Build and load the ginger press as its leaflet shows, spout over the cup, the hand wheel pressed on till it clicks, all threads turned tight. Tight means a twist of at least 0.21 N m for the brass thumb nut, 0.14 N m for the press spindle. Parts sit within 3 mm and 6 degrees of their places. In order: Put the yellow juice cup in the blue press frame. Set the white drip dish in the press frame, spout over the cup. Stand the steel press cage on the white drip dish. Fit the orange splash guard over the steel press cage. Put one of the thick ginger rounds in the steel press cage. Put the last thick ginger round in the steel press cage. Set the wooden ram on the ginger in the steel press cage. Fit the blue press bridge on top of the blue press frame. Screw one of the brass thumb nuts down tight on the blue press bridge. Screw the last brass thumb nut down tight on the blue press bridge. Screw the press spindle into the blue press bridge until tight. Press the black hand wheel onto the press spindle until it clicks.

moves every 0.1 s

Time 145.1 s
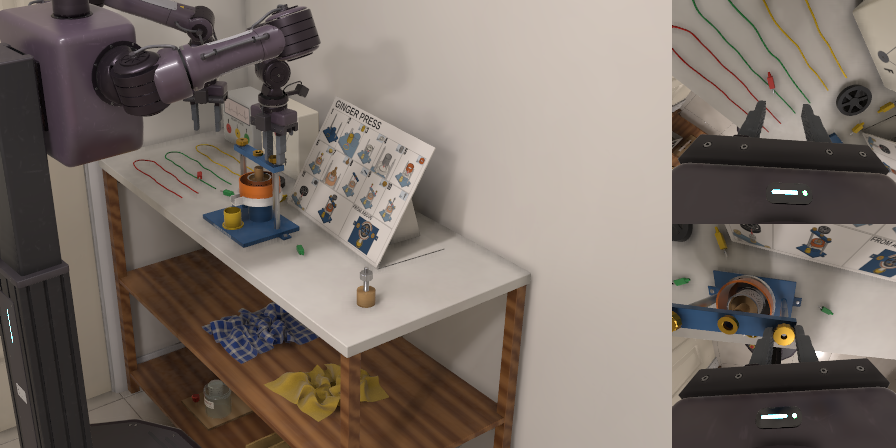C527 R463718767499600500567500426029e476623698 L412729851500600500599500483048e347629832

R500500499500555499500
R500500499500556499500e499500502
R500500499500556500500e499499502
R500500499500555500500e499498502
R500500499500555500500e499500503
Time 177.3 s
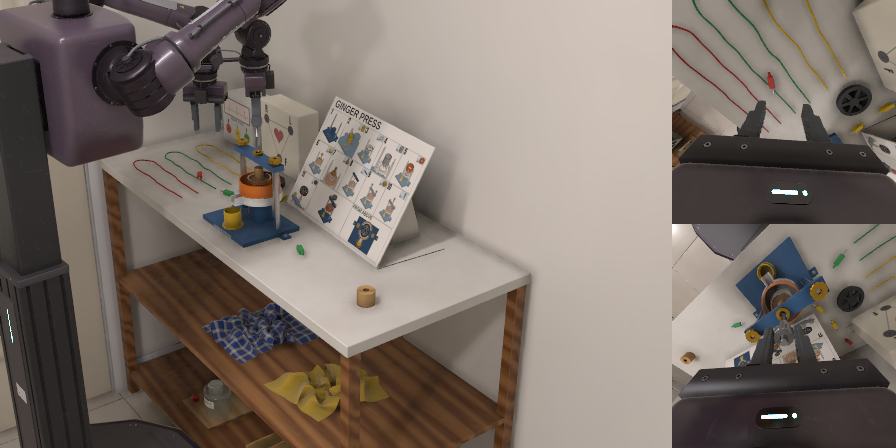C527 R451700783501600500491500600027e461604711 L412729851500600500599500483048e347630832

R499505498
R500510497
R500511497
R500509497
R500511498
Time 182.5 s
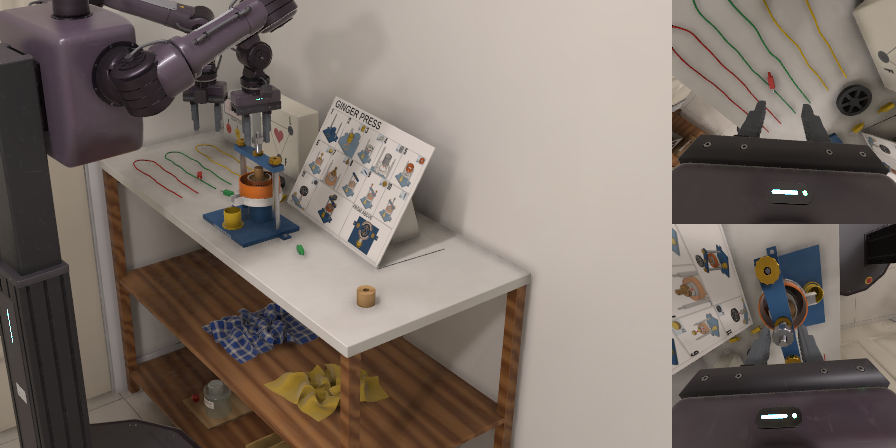C527 R451712782499600500416499446037e464613714 L412729851500600500599500483048e347630832

R500499498500445500500e489486505
R500499498500446500500
R500499498500446500500
R499499498500445500500e487487505
R500498499500445500500
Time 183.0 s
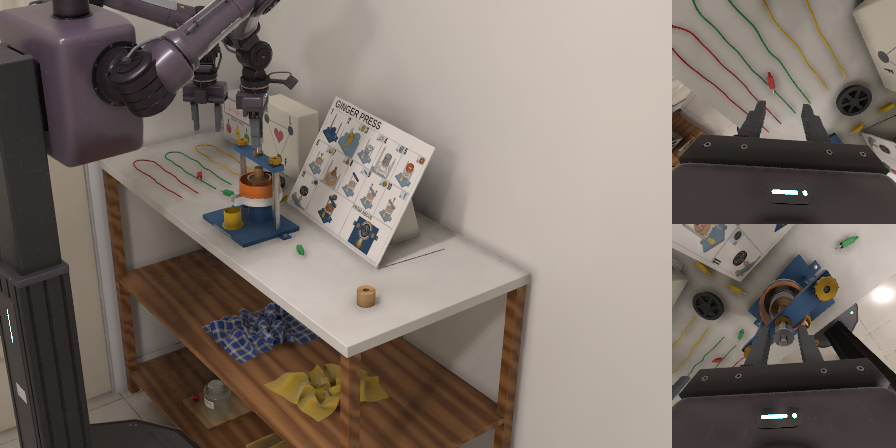C527 R451712782500600499505499400037e458605715 L412729851500600500599500483048e347630832

R500499498500445500500e495496503
R500499498500445501500e501502501
R500500498500445501500e502504501
R500499498501446500500e500503502
R500499499501446500500e499501502
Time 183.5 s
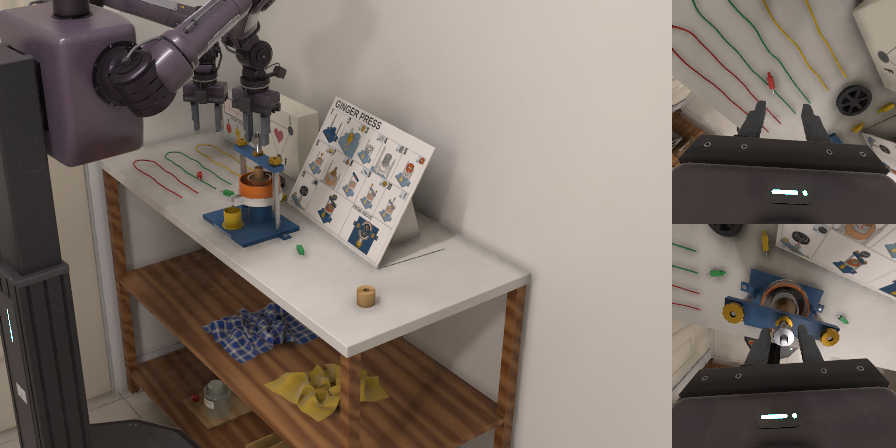C527 R451712782500600499589500454037e457603716 L412729851500600500599500483048e347630832

R500499499500445500500e499502503
R499499498500445500500e498501503
R499499498500445500500e498500502
R500499498500445500500e499500502
R500499498500446501500e500502502
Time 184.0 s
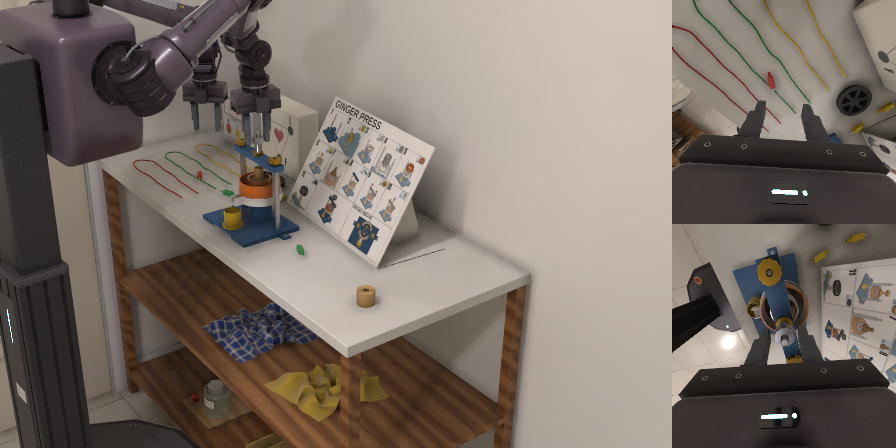C527 R451711782500600500584500554037e457602716 L412729851500600500599500483048e347630832

R500499498500446501500e500503502
R500499499500445500500e499502502
R500499499500445500500e499501502
R499499498500449500464
R499499498500468500500
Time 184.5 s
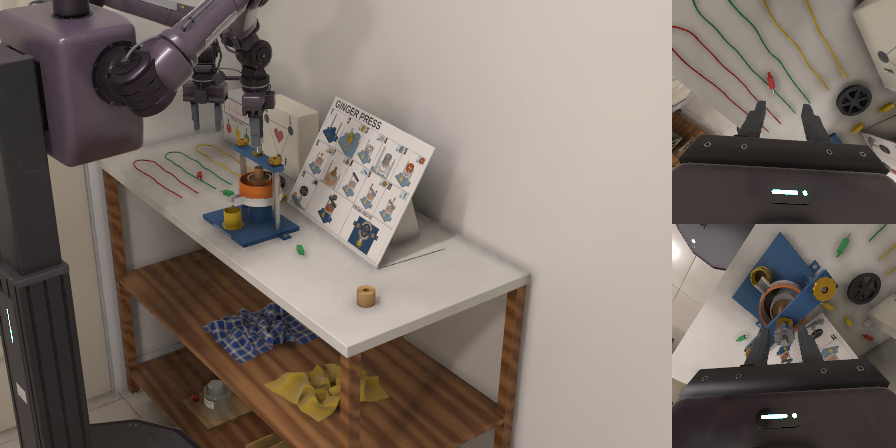C527 R451711782500600499503500600037e456601716 L412729851500600500599500483048e347630832

hold
hold
hold
hold
hold
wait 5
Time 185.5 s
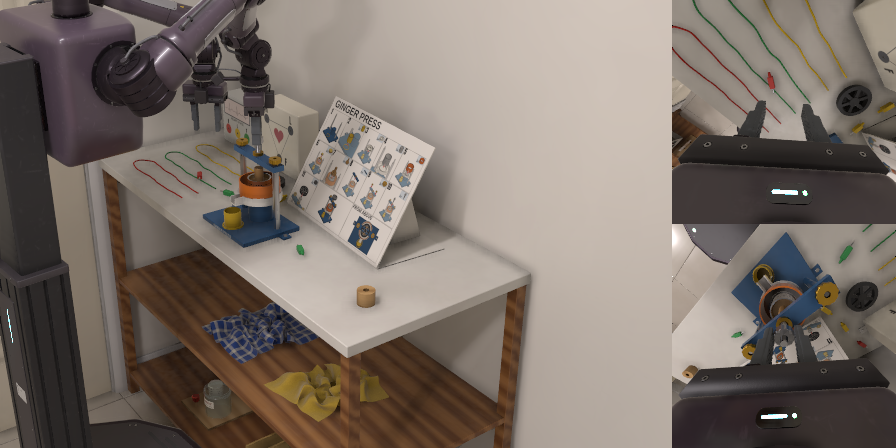C527 R451711782500600499500501600027e455601716 L412729851500600500599500483048e347630832

R501499499500523500500
R501499499500546500500
R501499498501554500500
R501499498501555500500
R500499498500555500500
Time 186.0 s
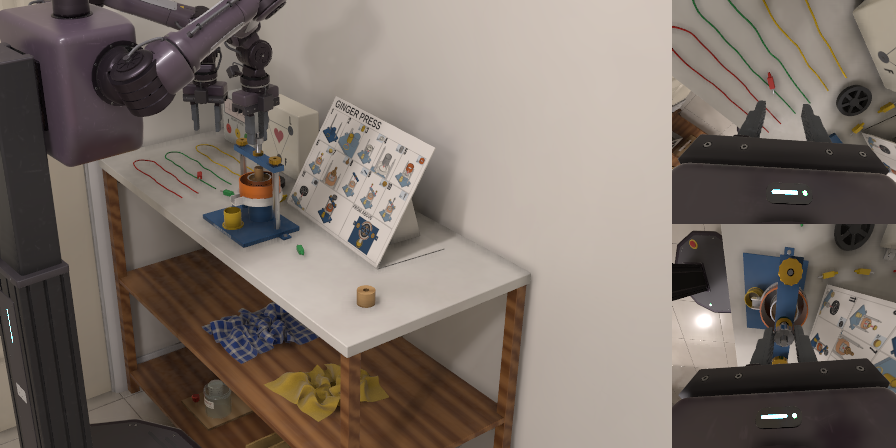C527 R451711783500600499576501565027e460607715 L412729852500600500599500483048e347630832

R500499498500555500500
R500499498500555499500
R500499497500555499500
R500499497500555499500
R499499497500554499500e504513502
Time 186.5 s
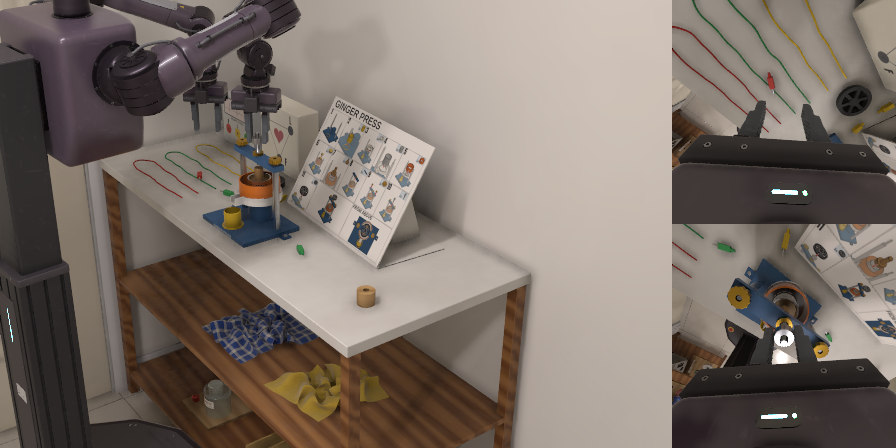C527 R452711783500600500594500467027e466616713 L412729852500600500599500483048e347630832

R499499497500554499500e502509502
R499499497500555499500e499503503
R499499497500555499500e497500504
R499499498500554499500e498502504
R498499498500555500500e498501504
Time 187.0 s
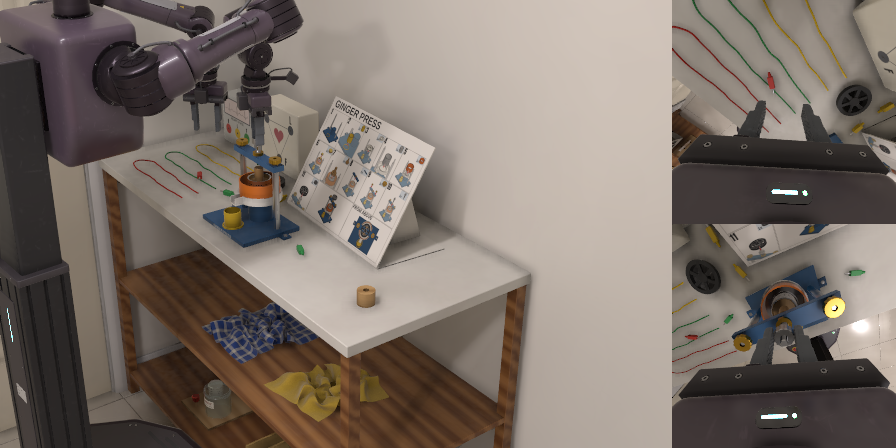C527 R452712782500600500519500402027e467618713 L412729851500600500599500483048e346630832

R498499498500555500500e498501504
R498499498500554500500e497500504
R498499498500554500500e497500504
R498499499500555500500e497501505
R498499499500555500500e498502504
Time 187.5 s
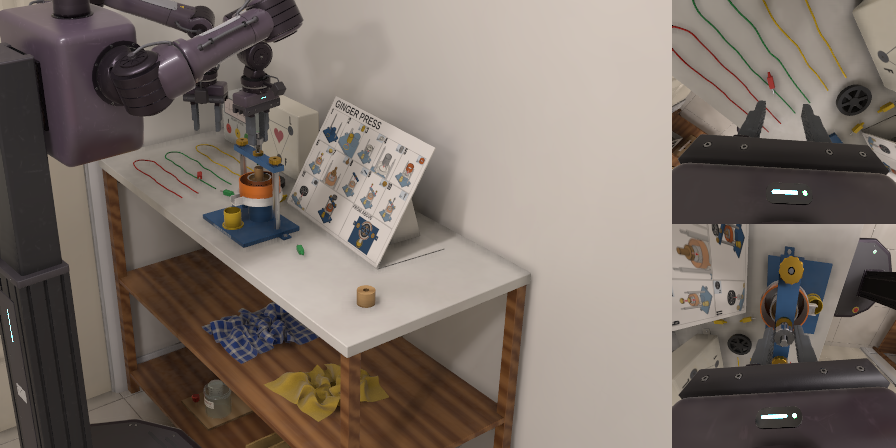C527 R452712782500600500425500434027e467618713 L412729851500600500599500483048e346630832

R499499499500555500500e498502504
R499499499500555500500e498502504
R499499499500555500500e498502504
R499499500500555500500e498502504
R499500500500555500500e499503503
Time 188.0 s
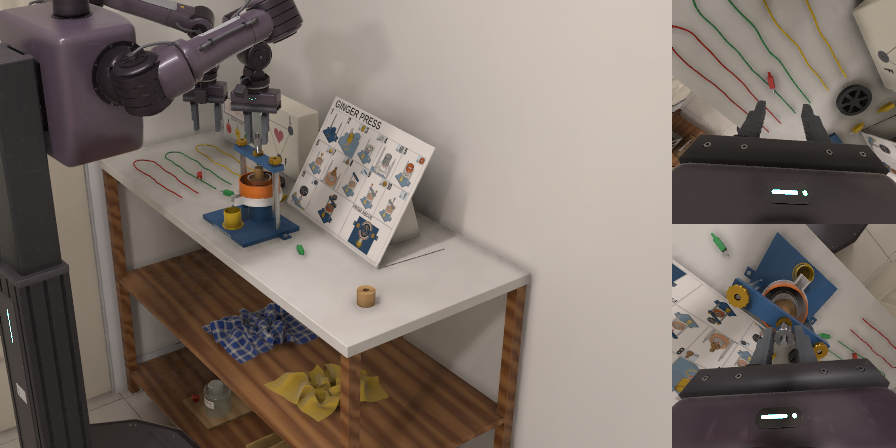C527 R451712782500600500405500532027e467618713 L412729851500600500599500483048e347630832

R500500500500551500500
R500499499500531500500
R500499499500511500500
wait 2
R500499499500500500510
R500499499500500500509
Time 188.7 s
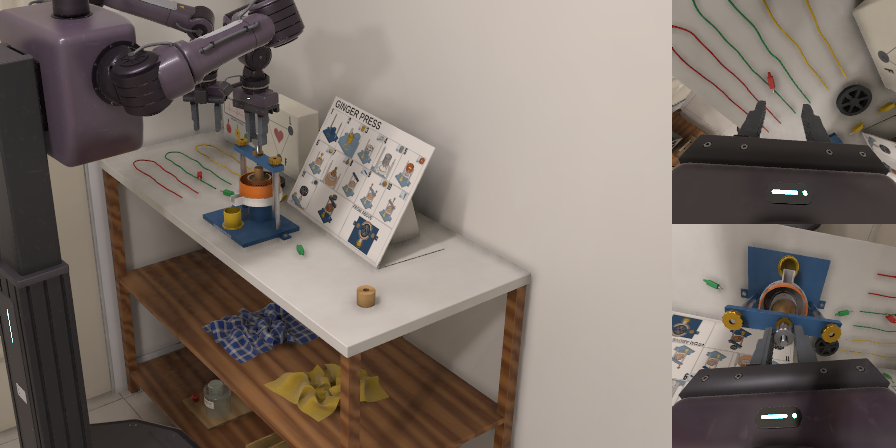C527 R451712782500600500425500566027e468620713 L412729851500600500599500483048e347630832

hold
hold
hold
R500500498
R500500498500495500500
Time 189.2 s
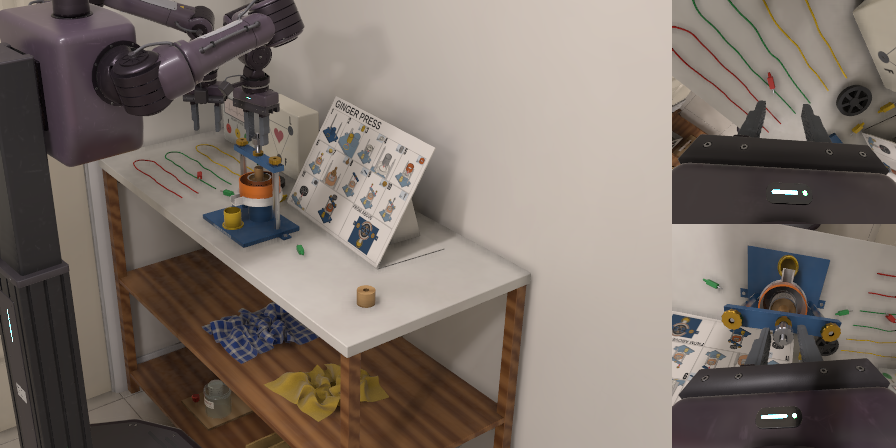C527 R451712782500600500425500566036e468620713 L412729852500600500599500483048e347630832

R500500498500475500500e495493503
R500499498500453500500
R499498499500443500500
R499499499500442500500e491485504
R500500498500441500500
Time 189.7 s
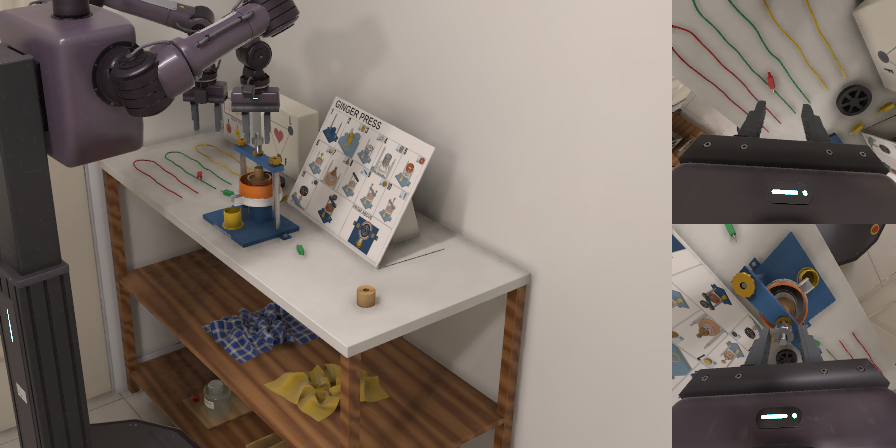C527 R451712782500600499400500490036e465614714 L412729851500600500599500483048e346630832

R500499498500441500500
R500499498500442501500e489486504
R500499498500441501500
R499499498500441500500
R499499498501441500500e486486505
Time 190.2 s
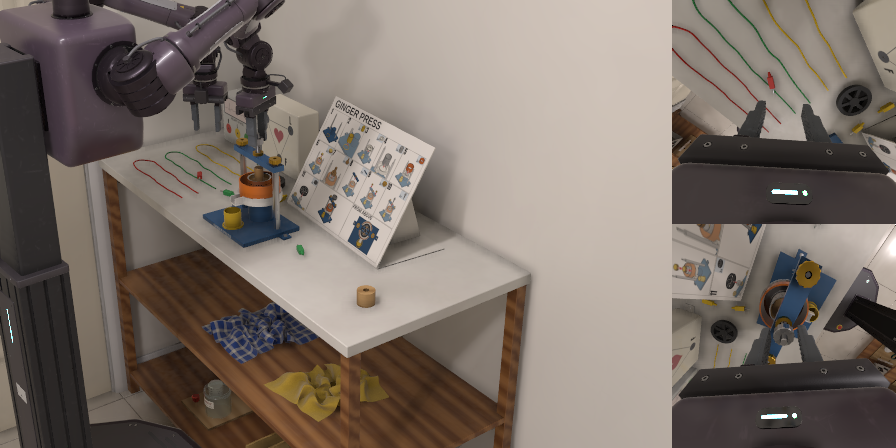C527 R451712782500600499466499406036e459606715 L412729851500600500599500483048e347630832

R500499498501442500500
R500499498500442500500e492494504
R500500499500441500500e497500504
R501500499500441500500e499502503
R500499498500442500500e500503502
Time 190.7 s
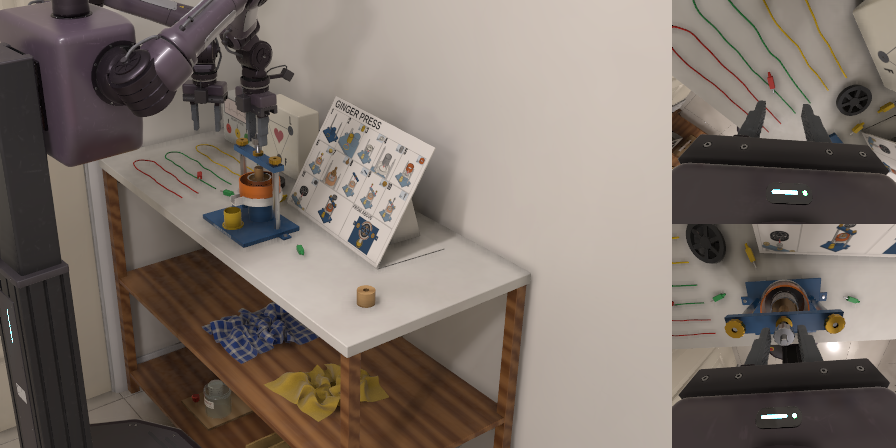C527 R452712782500600499570499428036e455601716 L412729851500600500599500483048e347630832

R499499498500441501500e499501502
R499499498500441501500e499501502
R500499499501441500500e500502502
R500499499501441500500e501503502
R500499498500442500500e499502503
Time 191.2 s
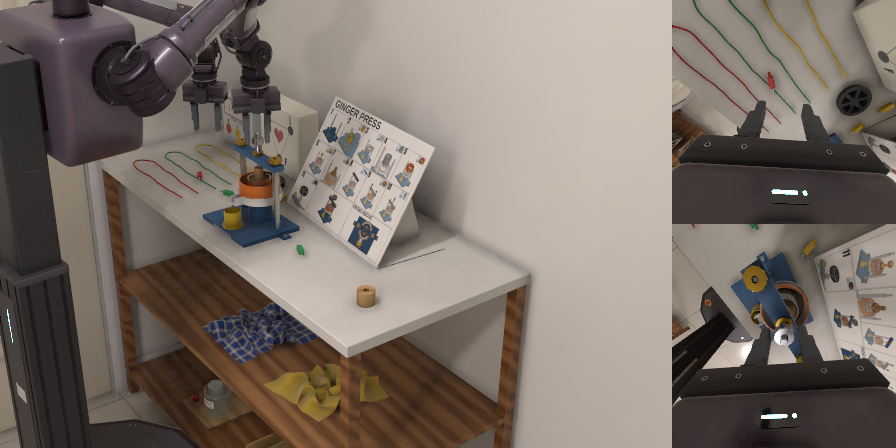C527 R451712782500600500595500532036e455601716 L412729851500600500599500483048e347630832

R500499498500442500500e498501503
R500499499500445500464e499502503
R500500498500466500500
R499500498500488500500
hold
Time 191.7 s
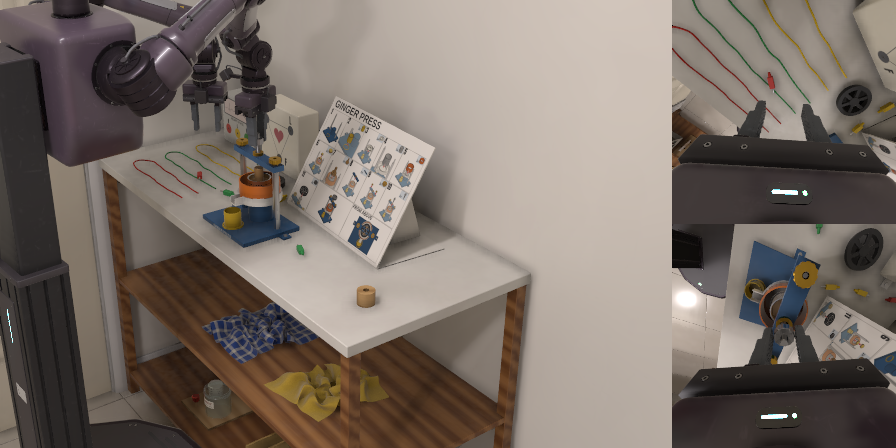C527 R451712782500600500548500588027e455601716 L412729851500600500599500483048e347630832

hold
hold
R500499498500504500500e504507501
R500499498500525500500e514517499
R500499498500548500500
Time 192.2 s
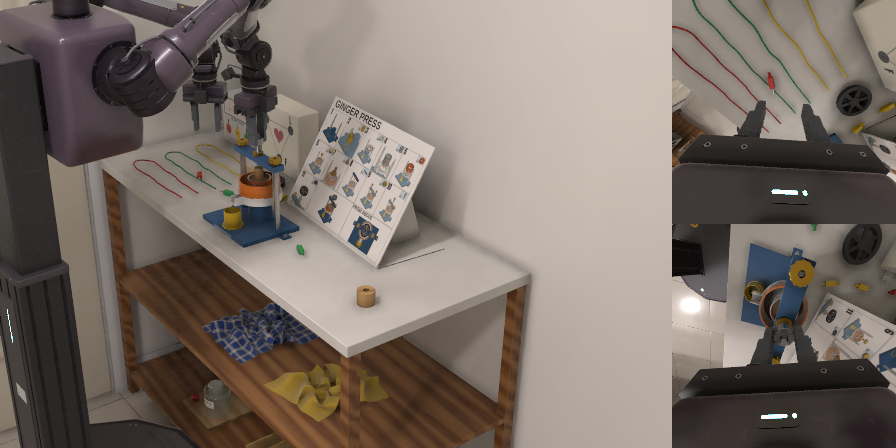C527 R451712782500600500561500579027e458604716 L412729852500600500599500483048e347630832

R500499498500557500500
R499499498500558500500
R499499498500559500500
R499499498500559500500
R499499498500559500500e505513501
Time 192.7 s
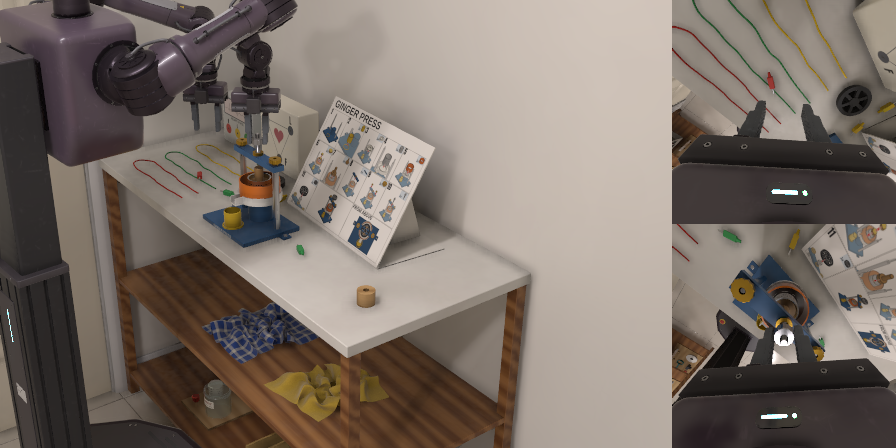C527 R452712782500600499598500481027e465613714 L412729852500600500599500483048e347630832

R499499498500559499500
R499499498500558499500
R499499498500558500500e503511502
R499499498500559500500e499503503
R499499498500559499500e498501503
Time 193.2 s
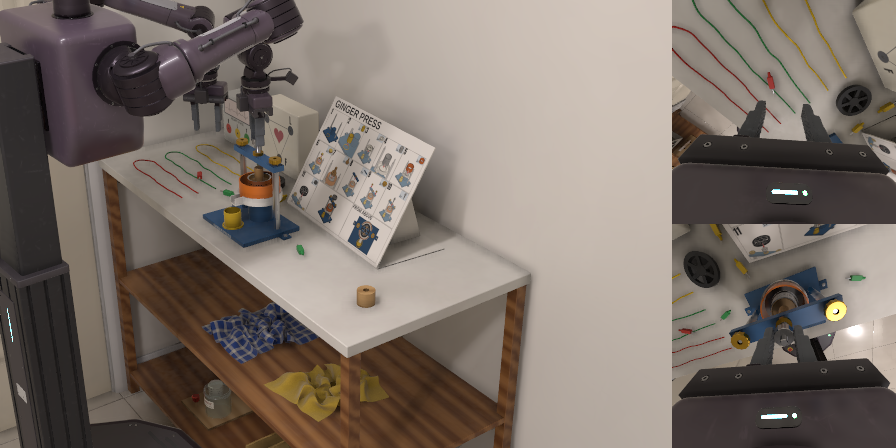C527 R452712782500600500525500403027e467618713 L412729851500600500599500483048e346630832

R499499498500559499500e498500503
R499499498500558500500e499502503
R499499498500559500500e498501504
R499499499500559500500e498502504
R499499499500558500500e498502504
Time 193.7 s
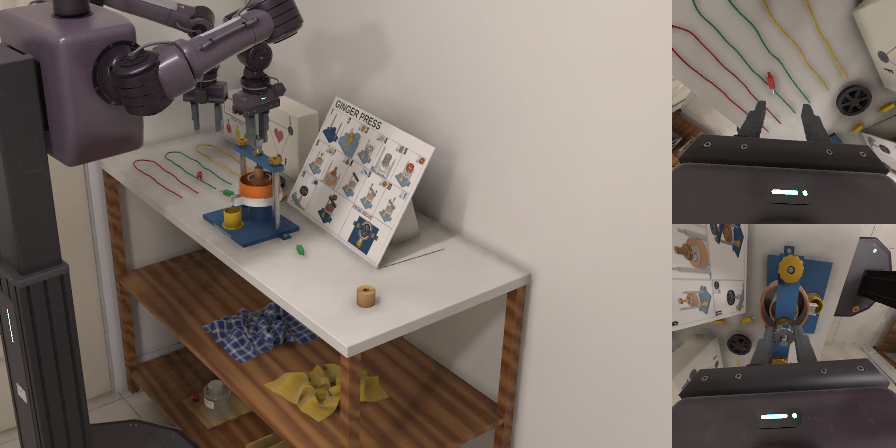C527 R452712782500600500424500435027e467618713 L412729851500600500599500483048e347630832

R499499499500558500500e498501503
R499499499500559500500e498501503
R499499499500559500500e498500503
R499499499500559500500
R500499499500555500500e502510502
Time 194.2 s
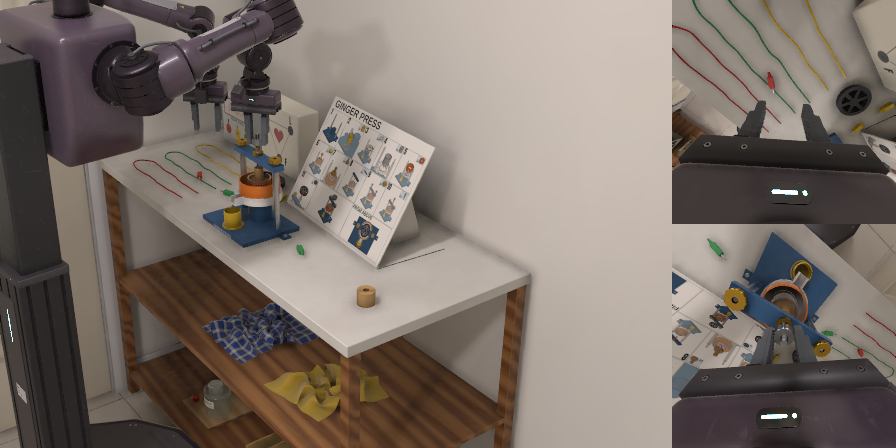C527 R451712782500600500408500539027e468619713 L412729851500600500599500483048e347630832

R500499499500534500500
R500499499500512500500
hold
hold
R500499499500500500510
hold
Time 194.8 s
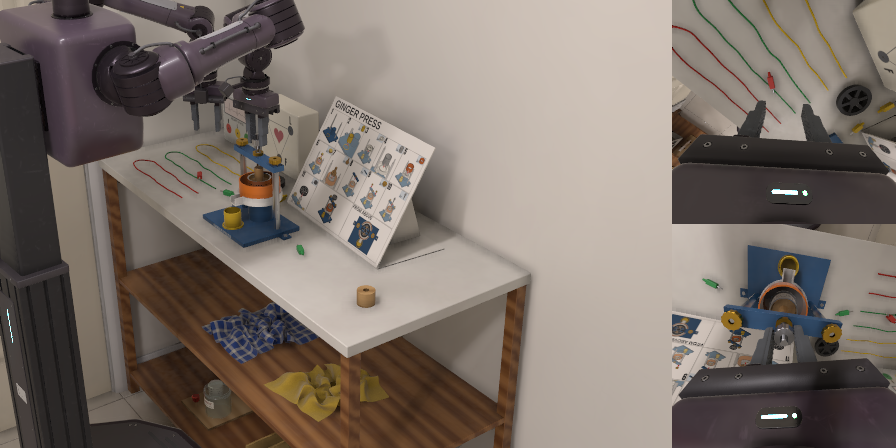C527 R451712782500600500424500565027e468621713 L412729851500600500599500483048e347630832

hold
hold
R500500497500495500500
R500500497500475500500
R500499497500453500500
